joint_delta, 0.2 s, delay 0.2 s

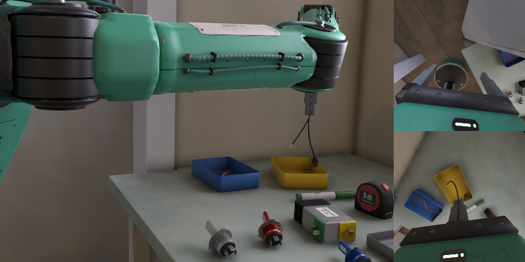R joints 89 47 -74 54 81 -101 5, 725 -520 178, 1 0 -100, 1 -100 0, 1. L joints 106 10 -88 78 -75 98 -111, 605 -38 273, 0 0 -100, 0 -100 0, 110. Torso joints 557. Camera -456 -581 345, 94 27 -19, 28 -96 2

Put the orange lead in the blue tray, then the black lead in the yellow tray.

R454505489518505550551499 L498501499502498498501500 T503
